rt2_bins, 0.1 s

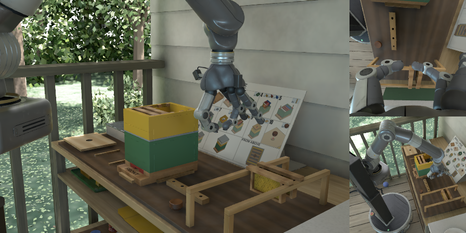R 372 -447 196, 1 0 -100, 81 -58 1, 19, tips 0 -22 158, 30 124 157, 0 20 160, -30 125 157. Base. Camera -542 -611 445, 93 30 -23, 30 -95 0

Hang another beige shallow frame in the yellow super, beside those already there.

0 120 112 124 128 128 128 224 128 128 128 128 128 128 128 128 128 128 128 128 128 128 128
